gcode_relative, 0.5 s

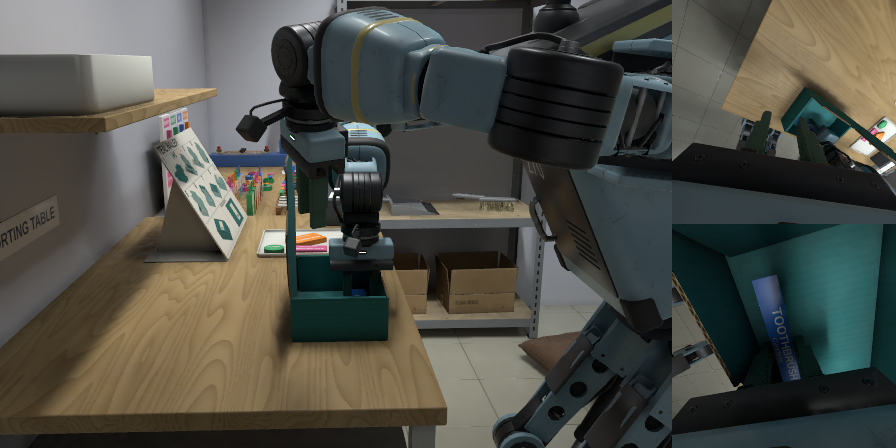R 419 -11 15, 0 1 -100, 100 1 0, 32. L 498 236 247, 1 -24 -97, 37 -90 23, 36. Base. Camera 476 1060 439, -1 -97 -25, -100 1 -1

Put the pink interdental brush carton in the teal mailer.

T1 G91 G1 X0.2 Y-0.8 Z45.9
